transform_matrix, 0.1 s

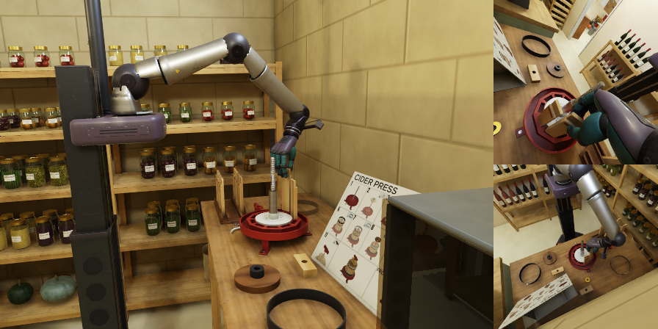R 571 -18 224, 0 -2 -100, -79 -62 1, 11, tips 15 32 124, 23 59 125, 7 58 126, -10 41 63, -21 39 57. Base. Camera 199 -1204 515, 19 96 -20, 98 -20 -3
matrix: 0.618 -0.786 -0.002 0.571 -0.786 -0.618 -0.017 -0.018 0.012 0.012 -1.000 0.224; gripper: 0.011; thumb: 0.015 0.032 0.124; index: 0.023 0.059 0.125; middle: 0.007 0.058 0.126; ring: -0.010 0.041 0.063; little: -0.021 0.039 0.057
base: 0.000 0.000 0.000

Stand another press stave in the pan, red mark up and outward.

matrix: 0.652 -0.759 -0.001 0.571 -0.758 -0.651 -0.033 -0.017 0.024 0.022 -0.999 0.223; gripper: 0.000; thumb: 0.015 0.035 0.124; index: 0.023 0.058 0.124; middle: 0.006 0.056 0.125; ring: -0.010 0.040 0.063; little: -0.021 0.039 0.058
